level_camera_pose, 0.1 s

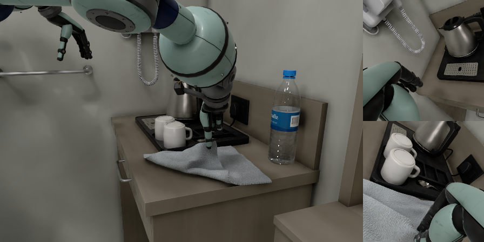R 71 257 702, 1 100 -1, 9 1 100, 0, tips 15 37 126, 16 54 126, 6 45 63, -10 44 55. L -337 43 913, 0 100 0, -44 0 -90, 96, tips 15 12 123, 21 -106 124, 4 -106 125, -13 -107 122. Camera 1135, 0 27 96, 100 0 0
R518564426501600499509501600000t500500500i500500500m500500500r500500500 L416511478500600500456500410096t500500500i500500500m500500500r500500500

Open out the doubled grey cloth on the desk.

R513561418502600502526497596000t501514495i502488496r500499500
